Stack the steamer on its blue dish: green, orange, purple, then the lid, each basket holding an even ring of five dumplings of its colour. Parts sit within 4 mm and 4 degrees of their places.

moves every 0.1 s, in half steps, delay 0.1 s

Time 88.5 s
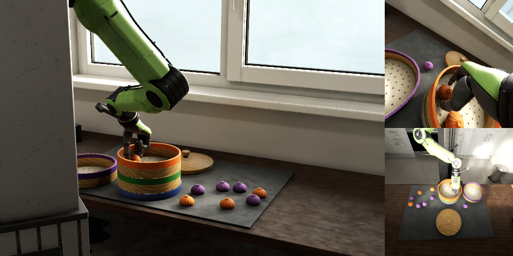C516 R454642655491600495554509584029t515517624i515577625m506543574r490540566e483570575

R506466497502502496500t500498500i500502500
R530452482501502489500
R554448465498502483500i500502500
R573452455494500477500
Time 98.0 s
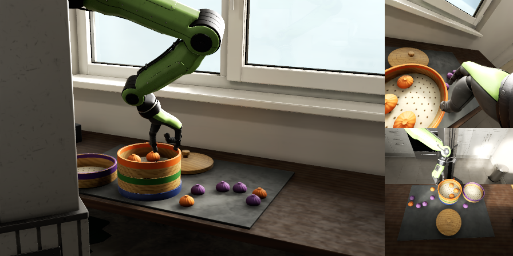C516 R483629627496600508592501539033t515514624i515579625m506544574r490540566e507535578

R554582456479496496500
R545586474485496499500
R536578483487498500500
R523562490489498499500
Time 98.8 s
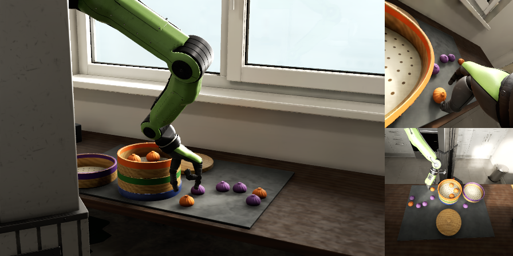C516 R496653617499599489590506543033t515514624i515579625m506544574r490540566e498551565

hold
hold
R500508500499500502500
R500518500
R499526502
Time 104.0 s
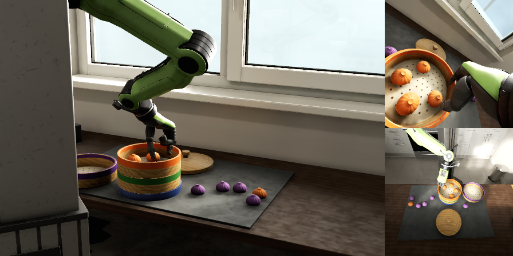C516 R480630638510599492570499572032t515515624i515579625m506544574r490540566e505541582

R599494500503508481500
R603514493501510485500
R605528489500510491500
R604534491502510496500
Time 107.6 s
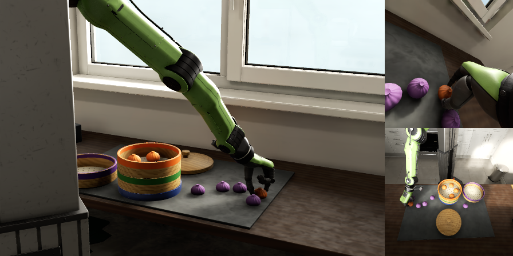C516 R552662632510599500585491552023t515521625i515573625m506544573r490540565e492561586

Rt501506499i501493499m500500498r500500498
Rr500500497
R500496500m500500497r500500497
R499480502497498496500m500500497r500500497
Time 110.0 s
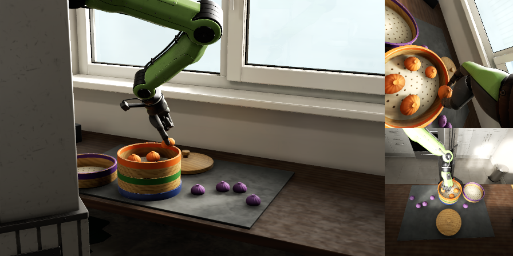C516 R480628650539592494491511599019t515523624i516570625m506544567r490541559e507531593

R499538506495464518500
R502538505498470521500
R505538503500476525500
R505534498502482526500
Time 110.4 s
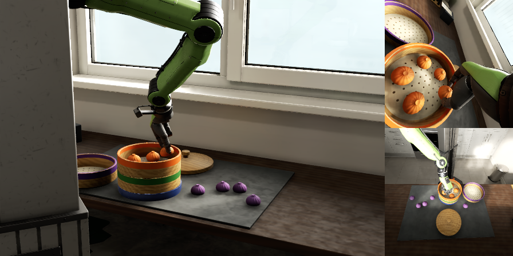C516 R479636652526597499464510593019t515523624i516570625m506544567r490541559e507532591

R504528497503488524500
R502522496506492519500
R501516498504496513500
R501510498504498509500
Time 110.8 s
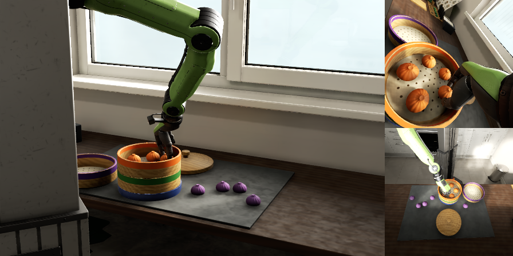C516 R480641651512599504457502590019t515523624i516570625m506544567r490541559e506536587

R500506500t501504500
Rt500502500i500498500
Rt500499500i500501500
Rt500498500i500502500
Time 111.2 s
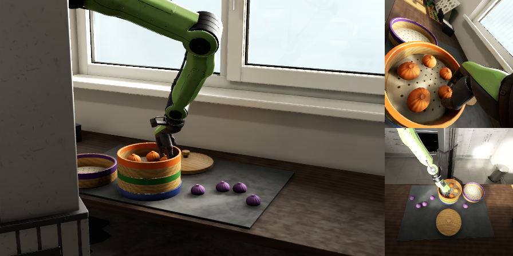C516 R480642651510599505457500590020t515523624i516571625m506544567r490541559e506538586

Rt500497500i500504500
Rt500496500i500504500
Rt500496500m500500501r500500501
Ri500503500m500500504r500499504
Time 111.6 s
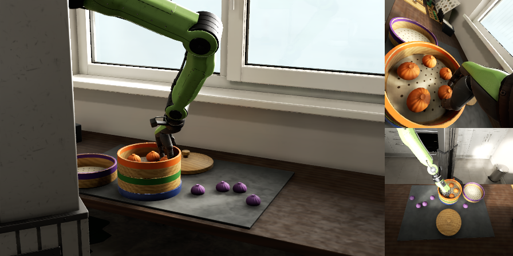C516 R480642651510599505457500590026t515519624i516575625m506544567r490541559e506538586

Rt500498500m500500506r500499505
Rm500500505r500499504
Rm500500503r500500503
Rm500500502
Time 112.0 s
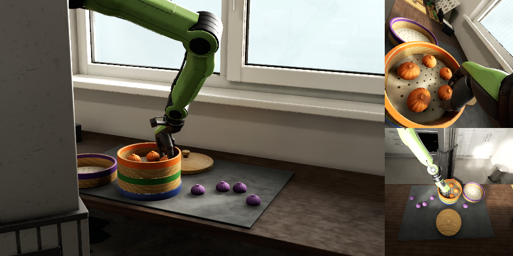C516 R480642651510599505457500590029t515517624i516577625m506543573r490540565e506538586

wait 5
R499500497
hold
hold
R500498500
hold
R499490502498500499500
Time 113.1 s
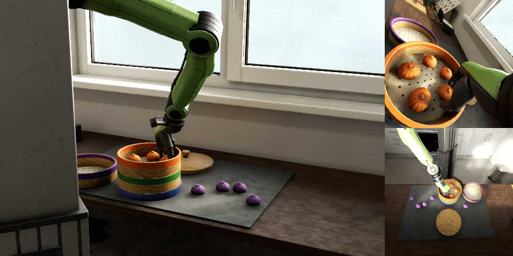C516 R480642651510599504457500590029t515517624i516577625m506543574r490540566e506538586

R501482503495504497500
R497474505491512491500
R495472504491520486500
R494470503495528484500
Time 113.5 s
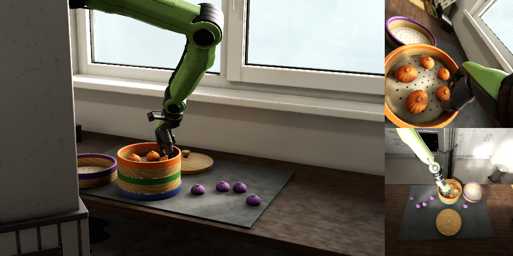C516 R480638652515599498464507593029t515517624i516577625m506543574r490540566e507531592

R496470500498530483500
R496470498500528487500
R498474499502524488500
R499480497503520490500
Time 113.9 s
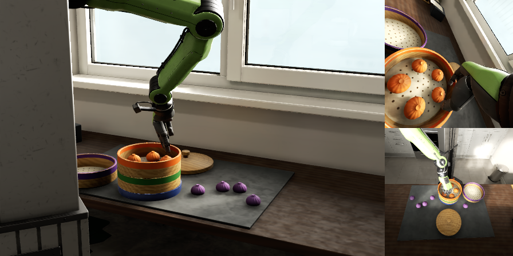C516 R479632652525597494484510598029t515517624i516577625m506543574r490540566e508528596

R499486497502514492500
R499490497502508496500
R500494500501504498500
hold
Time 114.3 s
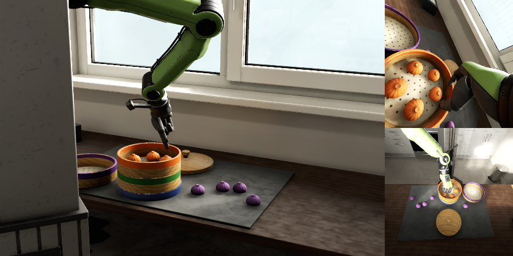C516 R479630651527596493492510599029t515517624i516577625m506543574r490540566e508527597

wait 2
Rt500499500i500501500
Rt500494501i500507502m499500508r500499503
Rt500485501i502514501m498510530r500499519
Rt500477500i504522500m498538547r498521547
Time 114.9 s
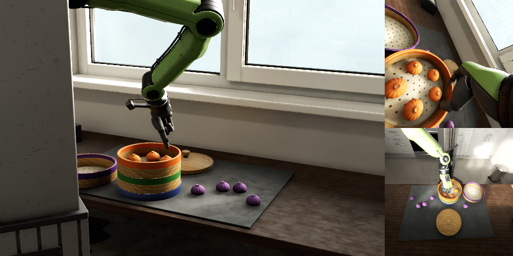C516 R479630651528596493492509599039t515511625i516584627m506544586r490538572e508527597

Rt501477498i504518499m498560540r497555551
Ri504512498m500552519r498560534
Ri502506498m500524502r500546509
Rt500498499m500509499r501518499
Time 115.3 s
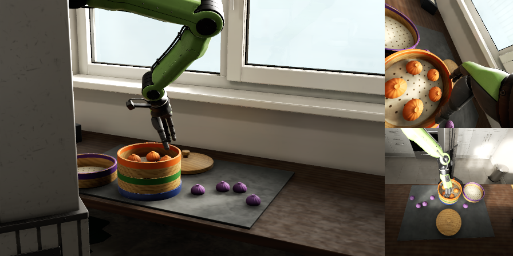C516 R480630651528596493492509599096t515489623i520601626m504601626r487593624e508527597

Rm500504500r500509498
hold
hold
hold
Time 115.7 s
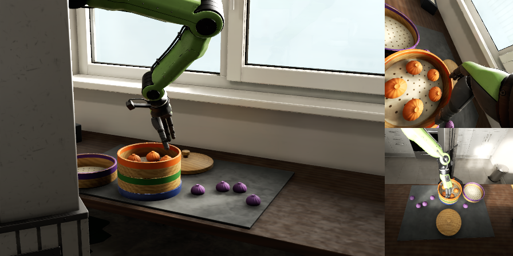C516 R480630651528596493492509599096t515488623i521602625m504606625r488607621e508527597

R497490501501502494500
R491478500502504488500
R467464494505504487500
R442458490505500491500t500510502i500498500m500496500r500495500
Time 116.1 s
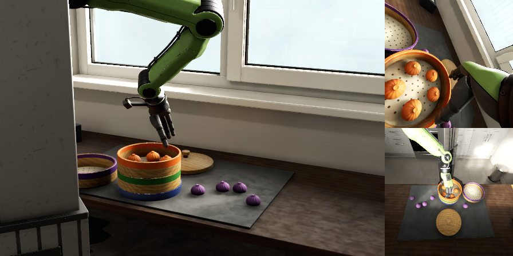C516 R479627652533594494494509599096t515488623i521603625m504606625r487607621e508527597

R417470486504494505500t500518502i500490500m500488500r500488500
R402488485504488518500m500488500r500488500
R395506486504484527500t500512500i500493499m500488500r500488500
R394516487505480530500t500511500i500492499m500488500r500488500
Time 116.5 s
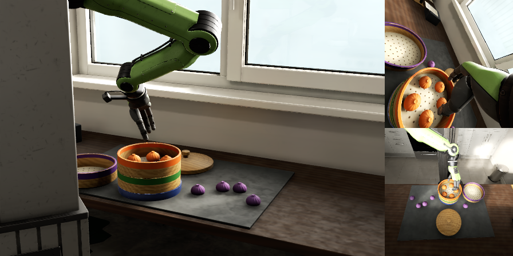C516 R458622649525597499487505599072t515506625i521592626m504593625r488593621e504542585

R396526488508480531500t500513500i500489500m500488500r500488500
R399536490511480531500t500513500i500489500m500488500r500488500
R406552494515480528500t500510500i500488500m500488500r500488500
R416564497518480525500t500509500i500488500m500488500r500488500
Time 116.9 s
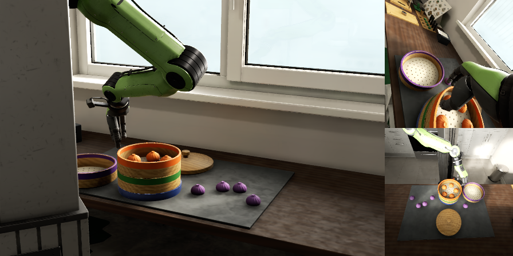C516 R436630647504600508473493596043t515520625i521579626m504578625r488578622e490562568

R433568499520482522500t500507500i500488500m500489500r500489500
R449566498520486517500t500503499i500498500m500499500r500495500
R468554497517490511500t500501500i500497500m500497500r500498500
R481540497512494506500t500502499i500498499r500499500
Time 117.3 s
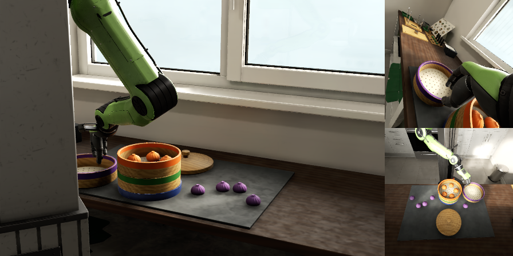C516 R424643647490597521465477591030t515526624i521570626m504570625r488568622e474574558

R493526496507496504500t500505499i500495499m500497499
R497514496504498502500t500501500i500499500
R500506500t500504500i500498500
R500502500t500499500i500501500
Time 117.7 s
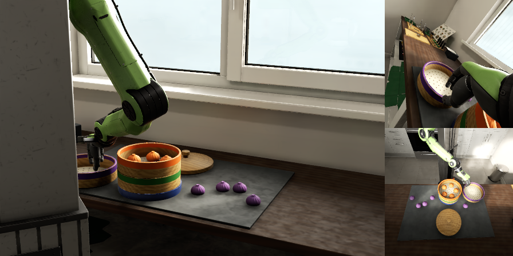C516 R423646647489596525464473589023t515529624i521567625m504567624r488567622e471575557

Rt500504499i500498499m500499500
Rt499497501i500500501m500499501
R500502500
R500514500t500497501
R500528500501500498500t500499500
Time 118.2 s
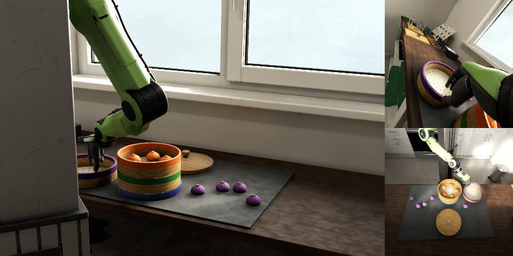C516 R423647647489596525464473589024t515527625i520566626m504566625r488567622e471576557

R500542500501502498500
R500550500
R498546499
R498534499t500505500i501494500m500496500r500496500
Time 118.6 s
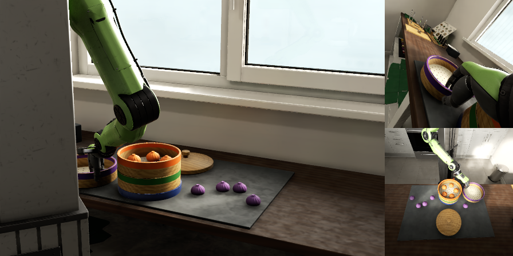C516 R423657647490596525465473589024t515527625i520566626m504566625r488567622e465579557

R498520499t500506500i501493500m500495500r500495500
R500510500500500500500i500493500m500495500r500495500
Rt500505500i500492499m500495500r500500499
Rt500505500i500493499m500495500r500501500
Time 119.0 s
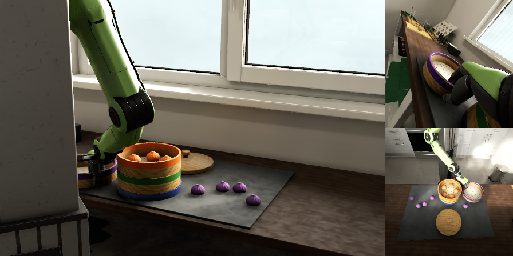C516 R423660647490596526465472589011t515533625i521558626m504561626r488563622e463580558

R500500500t500505500i500493500m500495500
Rt500505500i500497500m500494500
Rt500500499i500500499m500494500
Rt500503499i499498498m500497499
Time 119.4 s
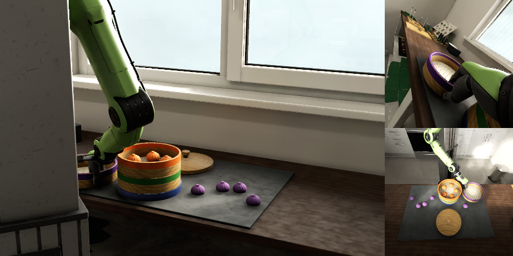C516 R423660647490596526465473590004t515535625i521554627m504555626r488564622e463580558

Rt501509497i499492497m500499498r500499500
Rt502515496i499491498m500498498r500498499
Rt501513496m500497498
hold
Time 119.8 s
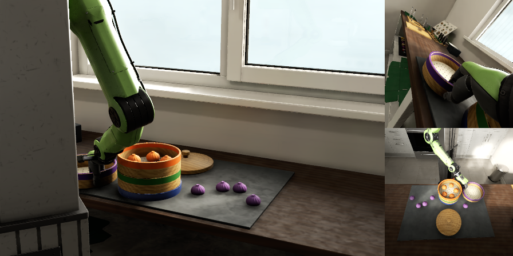C516 R423660647490596525465473590003t515537625i521553626m504555625r488563621e463580558

hold
Rt502513496
hold
Rt502514495
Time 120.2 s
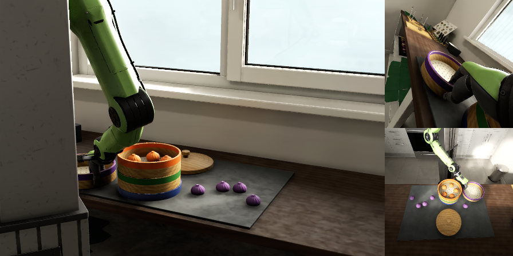C516 R423660647490596525465473590002t514536625i521552626m504555625r488563621e463580558

R499502502
Rt503515495
Ri500492497
Rm500496498
hold
R501496503502498501500t502516495i499491497
R502486501504496500500
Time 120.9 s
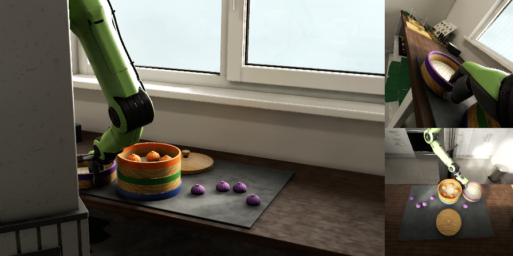C516 R423660647490596525465473590002t515537624i522552626m504555625r488563621e464580558

R506470505506494501500
R513452509510492503500
R521434516512490506500t503517494
R527422521514486507500t504517494
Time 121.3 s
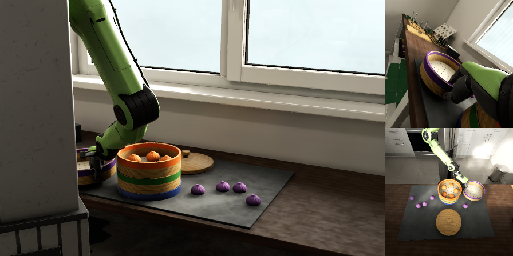C516 R425652648488595529461468587002t514536625i522551626m504555625r487563621e472576558

R530414525516480508500
R527410526515472510500
R531416523511466508500
R536430521508464506500
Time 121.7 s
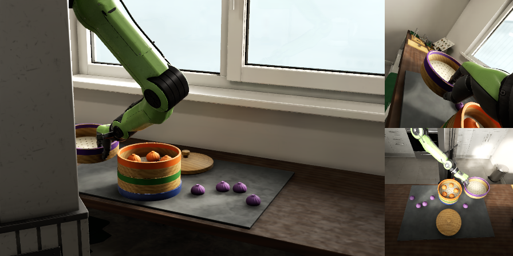C516 R431634653477591535450458576002t514536625i522551626m504555625r487563621e491561568

R547446522504462502500
R558458523501460498500
R570470521497462496500
R585480515496464498500
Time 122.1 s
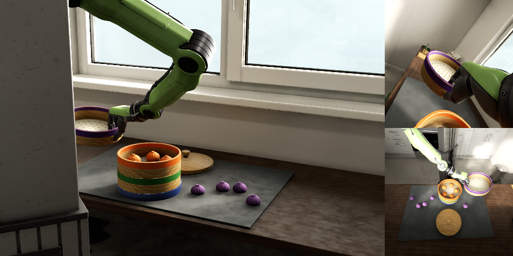C516 R441624657468590528431457559002t514536625i522551626m504555625r487563621e504541587

R597488501498470499500
R599496484499476502500
R596500471501482503500
R594502463501488503500
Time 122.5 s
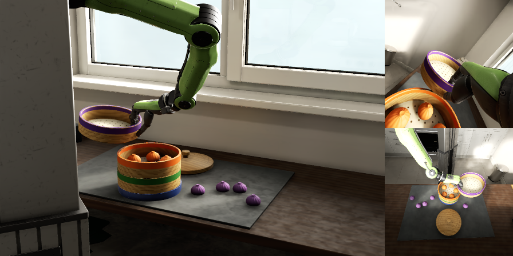C516 R458622657464591520421459546002t514536625i522552626m504555625r487563621e506533594

R590500461501490503500
R585496459501492503500
R575492460502492501500
R562490463500494500500
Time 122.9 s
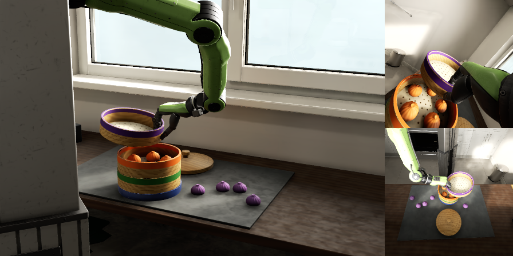C516 R479622648461590517418457539002t514536625i522552626m504555625r487563621e507531593

R549492467500496500500
R538496470500498500500
R525502475
R514506482501502498500
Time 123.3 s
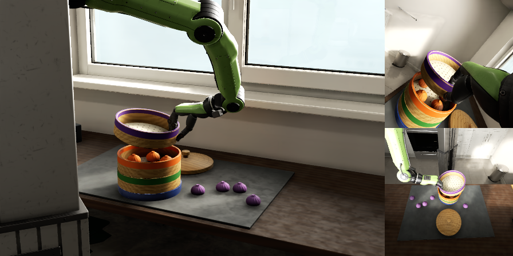C516 R489621642461591516417458536002t514536625i522551626m504555625r487563621e507531592

R506508489501504498500t505517494m501496498r500498499
R501506494
hold
R498500499
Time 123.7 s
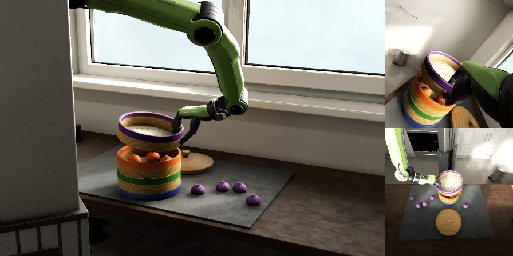C516 R490623640462591517417459538002t515536625i522552626m504555625r487563621e507532590

hold
hold
hold
R498500504495502497500
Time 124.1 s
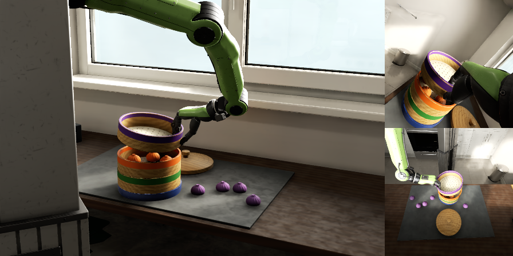C516 R490623640462591517417459538002t515536625i522552626m504555625r487563621e507532590

R497504505490502493500
R494508508486502488500
R491512509485502485500
R494516503491504486500
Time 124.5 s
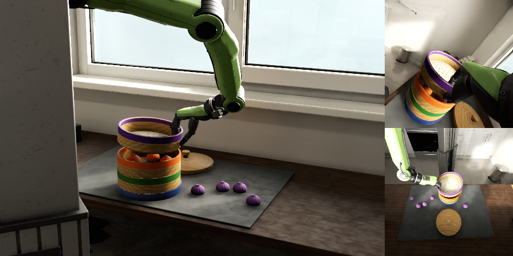C516 R490625641470595510415469542002t515536625i522552626m504555625r487562620e508528594

R495520497497506489500
R495522493502506492500
R494518495503504495500
R497510496502504496500
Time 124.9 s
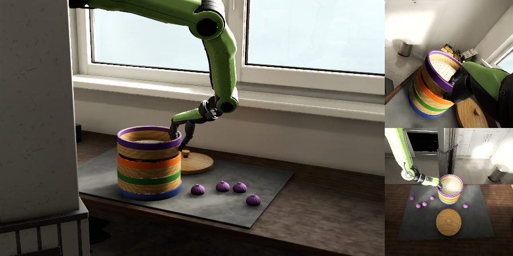C516 R489629640478597510415476546002t515536625i522552626m504555625r487563620e508528592

R498506499501502498500t503513496i498493498m500498499r500499500
Rt501505499i499498499m500499500r500499500
Rt500499500i500501500m500501500r500501500
Rt500498500i501502501m500502500r500503500
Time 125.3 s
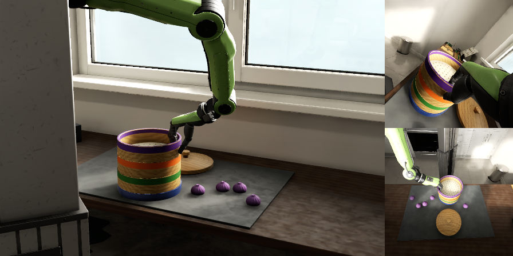C516 R489630640479597510415476547004t514535625i522552626m504555625r487562621e508528592

Rt501498500i501506502m500504500r500504500
Rt501497499i501507501m500505500r500505500
Rt501492499i499511499m500508500r500509501
Rt500495499i499508498m500506500r500506501
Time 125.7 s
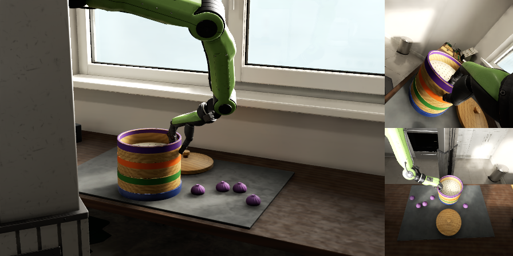C516 R489630640478597510415476547011t515532625i522556627m504559625r487567621e508528592

Rt500498500i499508499r500501501
Rt500501500i500504499r500496500
Ri500501500r500494500
Rt500501500r500495500
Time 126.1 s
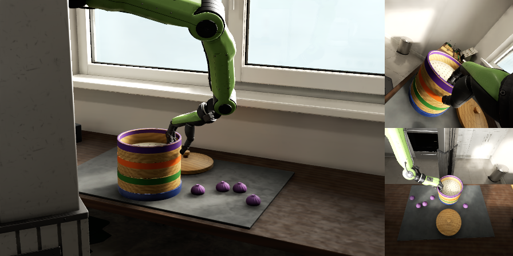C516 R489630640478597511415476547021t515528624i521565626m504564625r487568622e508529592

hold
hold
R500492500499496502500
R500482500499492506500
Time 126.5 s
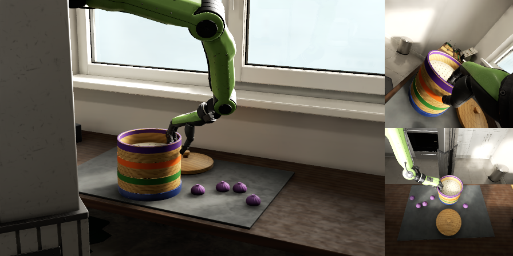C516 R489630640478597510415476546021t515529624i521564626m504564625r487565622e508529592

R501468503501486512500
R504456502501484519500
R504454502502486522500
R503460499501488519500
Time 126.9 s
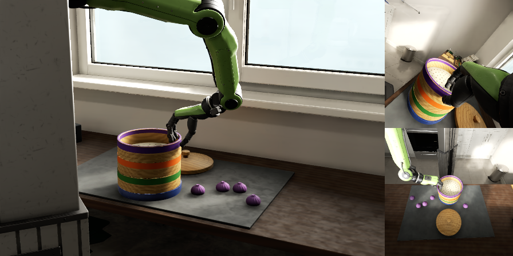C516 R489622640466594508414466537021t515529624i521564626m504564625r487565622e508527595

R501468498502492514500
R501476498501494512500
R500486500
R500492500501498503500
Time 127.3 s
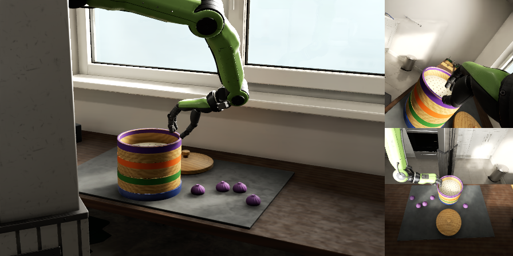C516 R489617640459591507415459533021t515529624i521564626m504564625r487565622e508527596

hold
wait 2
Rt500499500i500502500m500499500
Rt499491502i499512502m500492494r500495497
Rt499476502i497527502m501482477r501482485
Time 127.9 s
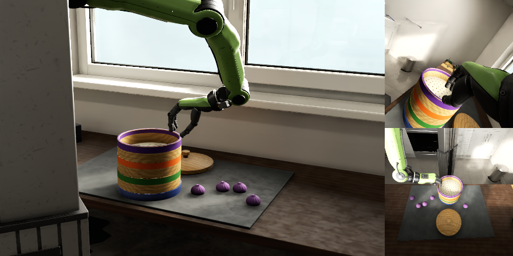C516 R489616640458591507415458532022t515528624i521566626m504564625r487565622e508527596

Rt500466500i496534499m502481461r502476466
Rt501470497i495528495m502489460r503481452
Rt501481496m501497477r501494463
Rm500499491r500500484
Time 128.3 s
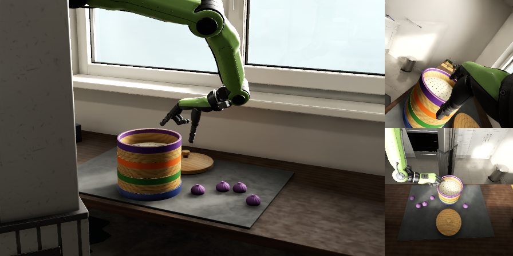C516 R489616640458591507415458532066t515492624i516601625m506543579r490539572e508527596

Rm500500495r500500495
Rr500500497
hold
hold
